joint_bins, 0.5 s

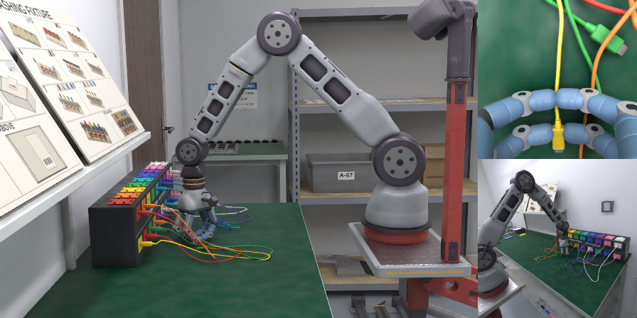R joints 10 38 109 2 34 -56, 802 -82 0, -1 2 -100, 71 70 1, 0, tips 18 -7 130, 18 5 130, -18 12 129, -18 -12 129. Torso joints 403. Base. Camera 656 1374 476, 2 -99 -17, -100 -1 -2

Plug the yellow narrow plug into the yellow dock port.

122 105 134 124 143 77 0 128 128 128 128 128 128 128 128 128 128 128 128 128 128 128 128
